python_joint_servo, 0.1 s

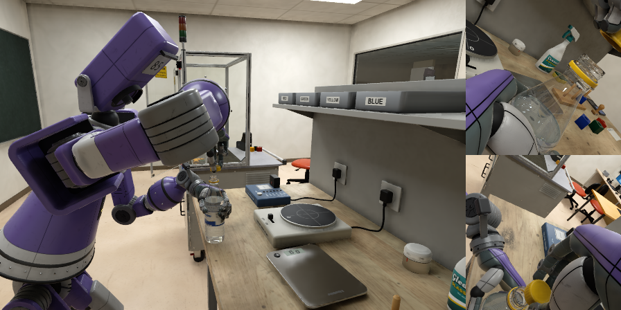R joints 137 50 -91 130 -82 57 -161, 378 -30 249, 7 1 -100, 42 91 4, 23, tips 15 28 124, 24 66 125, 6 65 125, -10 43 55. L joints 20 14 -15 131 63 -60 42, 365 -51 115, -22 -94 -26, -97 23 0, 32, tips 16 -23 123, 21 -72 124, 5 -69 124, -12 -76 121. Torso joints 456. Camera 246 -822 459, 22 95 -21, 97 -23 0
right.servo_j([2.394, 0.866, -1.590, 2.270, -1.432, 0.988, -2.815])
right.gripper.move(0.023)
right.move_thumb(0.015, 0.028, 0.124)
right.move_index(0.024, 0.066, 0.125)
right.move_middle(0.006, 0.065, 0.125)
right.move_ring(-0.010, 0.043, 0.055)
left.servo_j([0.356, 0.236, -0.262, 2.280, 1.092, -1.045, 0.733])
left.gripper.move(0.032)
left.move_thumb(0.016, -0.023, 0.123)
left.move_index(0.021, -0.072, 0.124)
left.move_middle(0.005, -0.069, 0.124)
left.move_ring(-0.012, -0.076, 0.121)
torso.move(0.456)

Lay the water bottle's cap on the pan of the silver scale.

right.servo_j([2.420, 0.949, -1.601, 2.324, -1.579, 0.996, -2.709])
right.gripper.move(0.008)
right.move_thumb(0.017, 0.050, 0.116)
right.move_index(0.022, 0.056, 0.122)
right.move_middle(0.006, 0.055, 0.120)
left.servo_j([0.355, 0.235, -0.263, 2.279, 1.089, -1.044, 0.732])
left.gripper.move(0.041)
left.move_thumb(0.015, -0.015, 0.123)
left.move_index(0.021, -0.080, 0.125)
left.move_middle(0.005, -0.079, 0.124)
left.move_ring(-0.012, -0.085, 0.121)
